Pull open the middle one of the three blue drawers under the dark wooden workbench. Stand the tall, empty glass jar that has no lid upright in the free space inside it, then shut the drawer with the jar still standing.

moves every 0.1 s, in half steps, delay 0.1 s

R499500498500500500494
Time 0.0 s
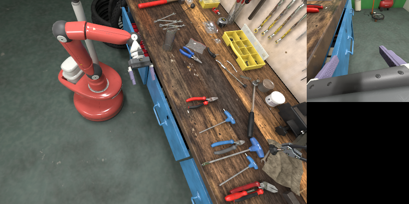C564 R507678365531546417411483457110e402647412

R496498493503500497500
R493496482510498494485
R486496462521496488500
R481496443533496480482
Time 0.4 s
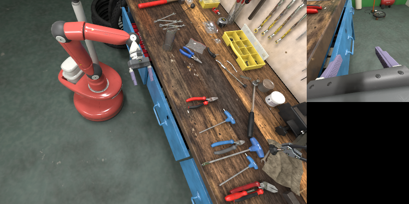C564 R506678363534549420411487455089e401648411

R482504432542496472500
R488516429550494469482
R499532433551492467500e466518450
R508544441553492466486e475520440
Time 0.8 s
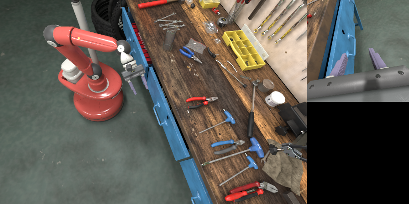C564 R504681348550565442415524453057e391651403

R520560449553494466500e485522432
R529574457553494466489e490528420
R536580465550494469500e493536404
R535580470546494471497e492546397
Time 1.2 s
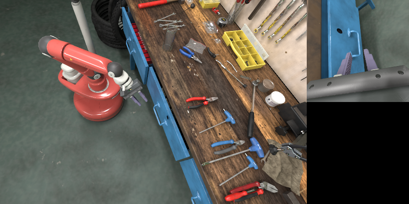C564 R509695338568567470427559466033e388657387

R530566480536494478500
R521546488524496485500
R512520495512498493500
R504506499505500496500
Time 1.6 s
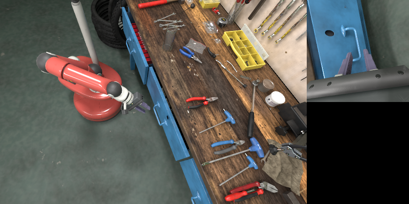C564 R514706335576563485435573476030e387664373

hold
hold
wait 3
R497496503
hold
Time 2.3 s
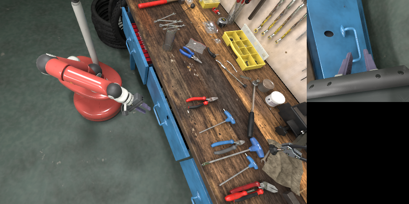C564 R514706335577562485436573477030e387664373

hold
hold
R506504500
R517512499
R535524494
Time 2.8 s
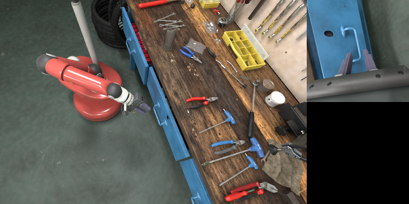C564 R516707335577562485436573477030e389664372

R548536491
R555542491
R555544491
R546536493
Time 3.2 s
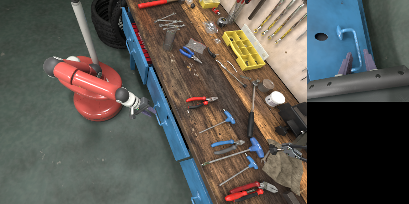C564 R525714333577562485436573477030e396664369

R535526494
R523516496
R516514497
R509506498
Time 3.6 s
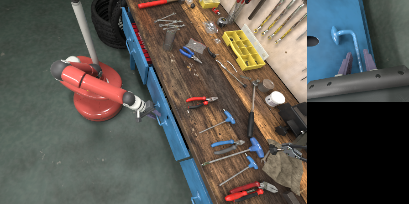C564 R532720331577562485436573477030e406665365

R503500500500498500500
hold
R500500503500500500470
R500498503
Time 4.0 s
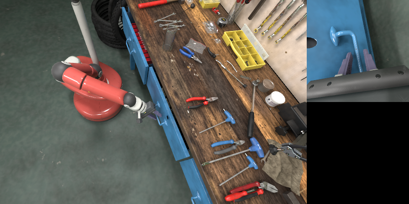C564 R533720331577562485436573476030e406666364

hold
hold
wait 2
R493496498
R482496494
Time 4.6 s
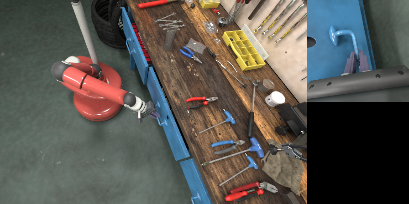C564 R533720331577562485436573476010e406665364

R460496487
R433496476
R401496463
R382498456
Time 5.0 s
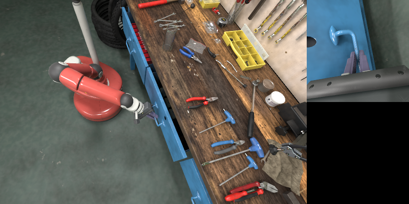C564 R527720329577562486437574476010e401667364

R375498454
R376498452
R379498453
R382498456
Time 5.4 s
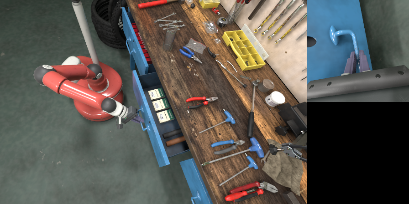C564 R505720321578562486437574476010e382674363

R380498454
R380498454
R376498452
R376498452
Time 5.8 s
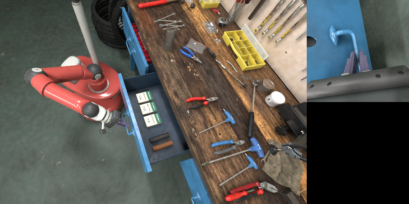C564 R482720313578562486437574476010e361687365

R376498452
R379498453
R383498454
R393498457
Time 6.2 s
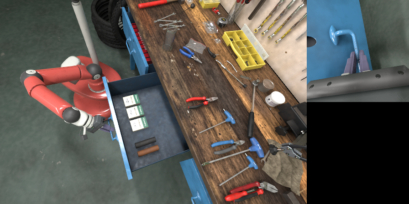C564 R464720306578562487437574476010e352695368

R411498465
R433498473
R453498482
R468498487
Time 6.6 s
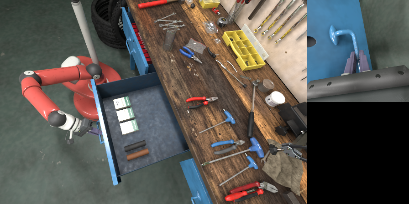C564 R450720301578562487437574476010e346701371

hold
hold
R484498493498504501520
R488498495
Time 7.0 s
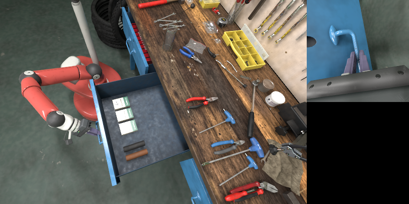C564 R450720301577562487437574476011e346701371

R500496503
R511496509
R502490509
R485480507
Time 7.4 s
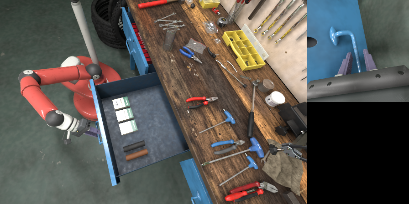C564 R449720301577562485436573476030e346701372

R467458510497500500500
R456436516496498501509
R464412522491494502500
R482396528487488503517
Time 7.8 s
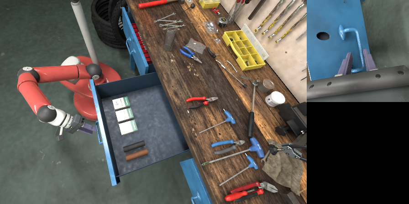C564 R442710303577562484436573474037e344699376

R496390532484486503500
R503390534484486503508
R513394544483486504500
R524404556483486504508
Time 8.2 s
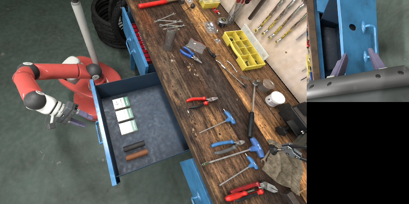C564 R441685311577562485438566458055e348690379

R537416568483486504500
R547430578483486504507
R556446586483486504500
R562458589483486504507
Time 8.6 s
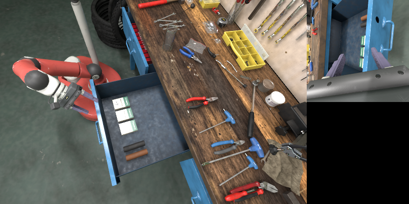C564 R450670327576563484441558444070e352682383

R563464591484488503500
R563466591484488503506
R564466592484486503500
R566466591484486503507
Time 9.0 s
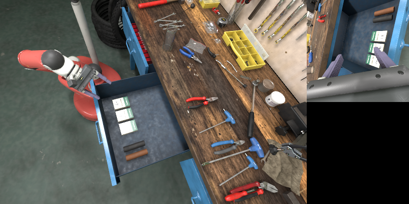C564 R461663343576563483444550434083e354677387

R564466592484486503500
R564466592484488503507
R564466592483488504500
R563466591483488504506
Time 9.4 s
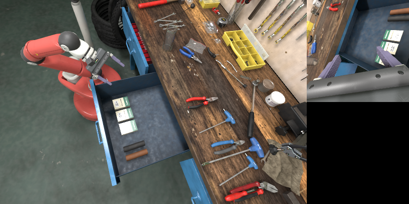C564 R475656362576563483449541424097e361670390

R563466591484486503500
R563466591484486503507
R565464589485486504500
R565466589485488504500
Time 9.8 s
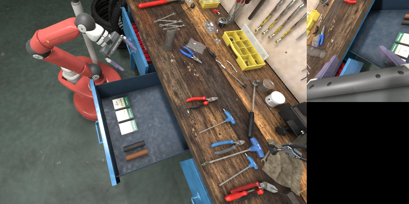C564 R489648383575563483457528414110e373660396

R563466591484488503500
R563466591484486503500
R562464589484486503500
R563466591484488503500
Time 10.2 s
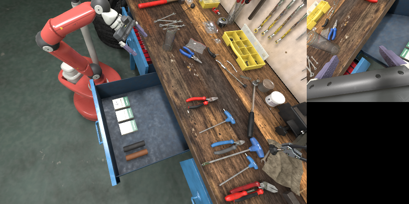C564 R503641401575564482464517408110e387652402

R563466591484488503500
R562466589484486503500
R558468582486488502500
R551472572487490500500
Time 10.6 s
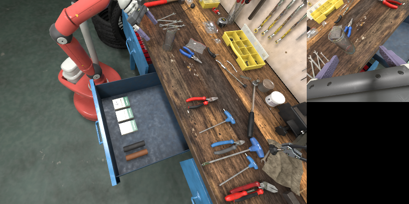C564 R516634420575564482472505404110e403647411

R537478553490492501500
R521484532493494501500
R509492514
hold
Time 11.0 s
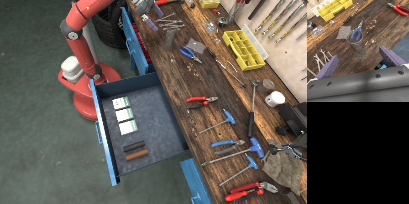C564 R521631428575563481476500403110e411646416

hold
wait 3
R499500496
hold
R499498496
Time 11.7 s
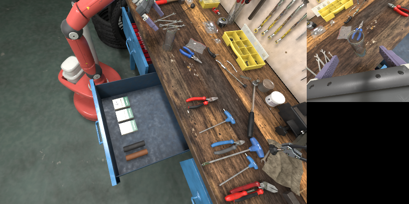C564 R521631428575563481476500403110e411646416

R497498497
hold
R499500498
R506506498
R516516494
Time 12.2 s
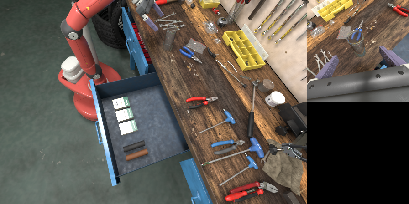C564 R521631428575563481476500403110e411646416

R533532490501500502500
R549544487
R559554487501498502500
R559554487501498502500
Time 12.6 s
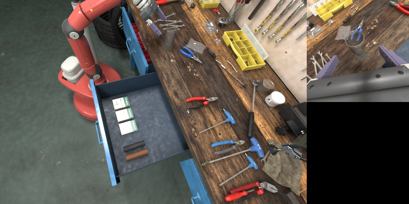C564 R528637426575564482476500403110e413646417

R549544487
R535532489
R523522493500500500500
R517516496
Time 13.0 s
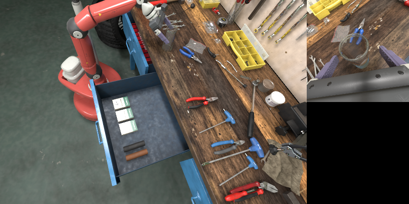C564 R539647424574565483477501403110e417646419

R509508498
hold
hold
hold
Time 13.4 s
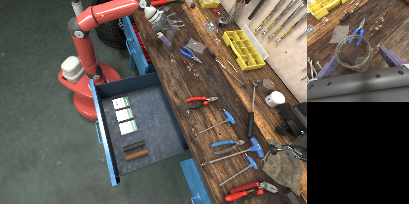C564 R541649423574565483477500403110e419646419

hold
hold
R497498500
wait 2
R497498500500500500460
R497498500500500500460
R499498498500500500460
R499498498500500500460
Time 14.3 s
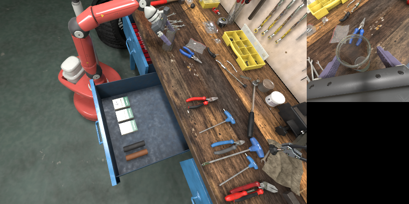C564 R541649423574565482477500403083e419646419

R499498498500500500460
R497498500500500500460
R497498500500500500490
R497498500500500500490
R497490497500500500490
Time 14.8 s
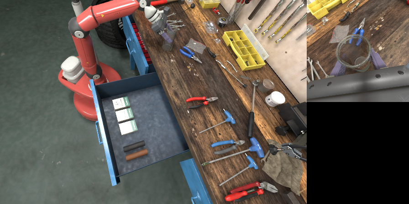C564 R541649423574565482477500403057e419646420

R498480494
R495462481502502499500
R491444461502506499500
R486444433499512498500
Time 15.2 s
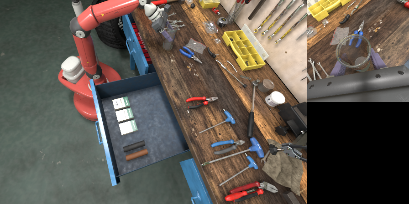C564 R541645421574565482476501403057e420646420

R482468408499518498500
R478492387499524498500
R476502382500526500500
R476504382500526500500
